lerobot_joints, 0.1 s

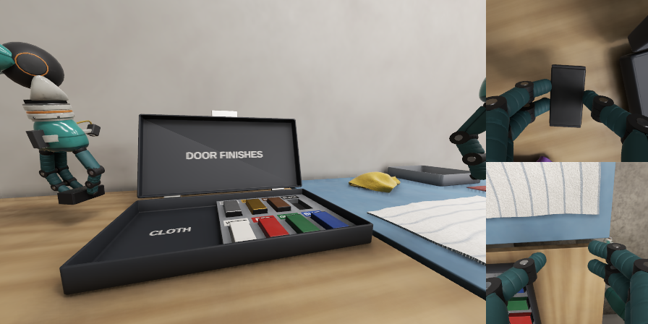R joints 92 90 -56 117 -77 94 32, 430 -300 151, 0 1 -100, -94 -34 0, 46, tips 0 -32 146, 12 31 147, -12 31 147. L joints 91 100 -75 109 -87 68 -55, 490 416 85, 21 1 -98, 3 -100 -1, 31, tips 0 24 145, 12 -24 146, -12 -24 146. Torso joints 419. Base. Camera 193 13 191, 98 14 -14, 14 -99 0
{"right_j1.pos": 92.1, "right_j2.pos": 89.5, "right_j3.pos": -56.0, "right_j4.pos": 117.4, "right_j5.pos": -77.0, "right_j6.pos": 94.2, "right_j7.pos": 31.9, "right_grip.pos": 36, "right_thumb_x.pos": 0.0, "right_thumb_y.pos": -31.8, "right_thumb_z.pos": 145.6, "right_index_x.pos": 11.5, "right_index_y.pos": 31.0, "right_index_z.pos": 146.6, "right_middle_x.pos": -11.5, "right_middle_y.pos": 30.8, "right_middle_z.pos": 146.6, "left_j1.pos": 91.1, "left_j2.pos": 100.3, "left_j3.pos": -74.6, "left_j4.pos": 109.4, "left_j5.pos": -87.3, "left_j6.pos": 68.2, "left_j7.pos": -55.5, "left_grip.pos": 25, "left_thumb_x.pos": 0.0, "left_thumb_y.pos": 24.3, "left_thumb_z.pos": 145.2, "left_index_x.pos": 11.5, "left_index_y.pos": -23.9, "left_index_z.pos": 146.3, "left_middle_x.pos": -11.5, "left_middle_y.pos": -24.1, "left_middle_z.pos": 146.3, "t1.pos": 418.9, "forward.pos": 0.0, "left.pos": 0.0, "turn_left.pos": 0.0}

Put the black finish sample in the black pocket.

{"right_j1.pos": 92.3, "right_j2.pos": 89.5, "right_j3.pos": -55.9, "right_j4.pos": 117.3, "right_j5.pos": -76.9, "right_j6.pos": 94.3, "right_j7.pos": 31.9, "right_grip.pos": 37, "right_thumb_x.pos": 0.0, "right_thumb_y.pos": -31.9, "right_thumb_z.pos": 145.6, "right_index_x.pos": 11.5, "right_index_y.pos": 30.6, "right_index_z.pos": 146.6, "right_middle_x.pos": -11.5, "right_middle_y.pos": 30.7, "right_middle_z.pos": 146.6, "left_j1.pos": 93.2, "left_j2.pos": 101.4, "left_j3.pos": -75.1, "left_j4.pos": 121.8, "left_j5.pos": -90.2, "left_j6.pos": 69.4, "left_j7.pos": -41.1, "left_grip.pos": 13, "left_thumb_x.pos": 0.0, "left_thumb_y.pos": 14.8, "left_thumb_z.pos": 142.2, "left_index_x.pos": 11.5, "left_index_y.pos": -15.8, "left_index_z.pos": 144.1, "left_middle_x.pos": -11.5, "left_middle_y.pos": -16.5, "left_middle_z.pos": 144.2, "t1.pos": 418.2, "forward.pos": 0.1, "left.pos": -0.1, "turn_left.pos": 0.0}
